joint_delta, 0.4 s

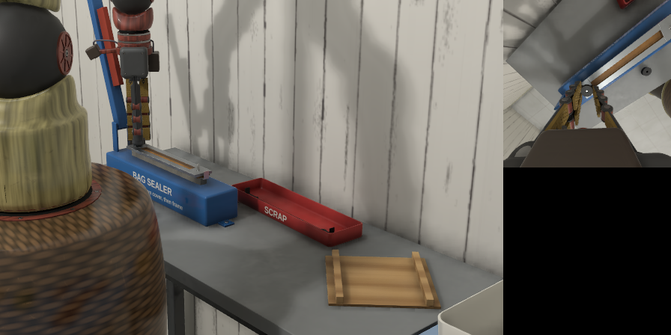R joints -50 19 35 89 0 37 79, 392 433 109, 0 -1 -100, -48 -88 1, 23. Torso joints 250. Camera -273 -989 576, 52 79 -33, 84 -55 0

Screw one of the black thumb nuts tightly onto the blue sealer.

R501498500501501496498515
